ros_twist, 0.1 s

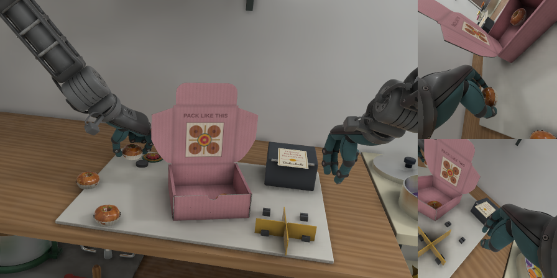R 108 -167 129, 8 9 -99, 90 42 11, 16, tips 15 31 124, 24 62 125, 6 62 125, -10 40 66. L 170 306 71, 35 24 -90, -58 81 -1, 30, tips 15 -16 124, 16 -78 125, 6 -43 68, -10 -41 60. Base. Camera -695 -104 497, 90 23 -38, 27 -96 5

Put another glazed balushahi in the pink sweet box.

right_twist: {linear: {x: 0.000, y: 0.000, z: 0.000}, angular: {x: 0.00, y: 0.00, z: 0.00}}
right_gripper: {position: 0.016}
right_thumb: {thumb_x: 0.000, thumb_y: 0.000, thumb_z: 0.000}
right_index: {index_x: 0.000, index_y: 0.000, index_z: 0.000}
right_middle: {middle_x: 0.000, middle_y: 0.000, middle_z: 0.000}
right_ring: {ring_x: 0.000, ring_y: 0.000, ring_z: 0.000}
left_twist: {linear: {x: -0.166, y: 0.031, z: 0.073}, angular: {x: 0.01, y: 0.01, z: 0.09}}
left_gripper: {position: 0.015}
left_thumb: {thumb_x: 0.000, thumb_y: 0.000, thumb_z: 0.000}
left_index: {index_x: 0.000, index_y: 0.000, index_z: 0.000}
left_middle: {middle_x: 0.000, middle_y: 0.000, middle_z: 0.000}
left_ring: {ring_x: 0.000, ring_y: 0.000, ring_z: 0.000}
cmd_vel: {linear: {x: 0.000, y: 0.000}, angular: {z: 0.00}}
